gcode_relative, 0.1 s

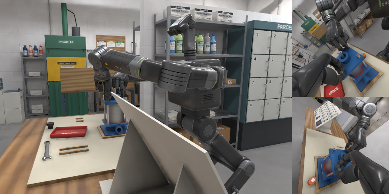R 391 -45 185, 6 7 -100, 64 77 10, 5, tips 15 37 123, 24 56 125, 6 58 125, -10 41 57, -21 40 52. L 481 45 186, -3 -10 -99, 24 97 -10, 4, tips 15 -37 124, 24 -57 126, 6 -56 125, -9 -41 57, -21 -40 52. Base. Camera 647 971 343, -35 -92 -16, -93 36 1

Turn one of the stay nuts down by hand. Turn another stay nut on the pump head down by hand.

T1 G91 G1 X0.4 Y0.4 Z-0.1 A0.0 B0.0 C-11.2 S0.0
T2 G91 G1 X0.4 Y0.0 Z0.1 A0.0 B0.1 C-11.2 S0.0
T2 M100 (ring) 0.0 -0.9 -1.2
